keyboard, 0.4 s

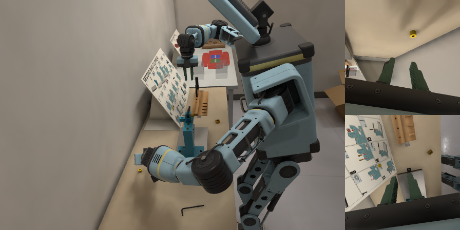R 32 559 1311, 0 100 1, 99 0 -15, 23. L -212 756 891, -31 60 74, -95 -20 -23, 34. Base. Camera 851, -6 52 86, 99 11 0

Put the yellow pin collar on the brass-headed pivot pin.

L> a29 f44 s3 i9 q6 l8
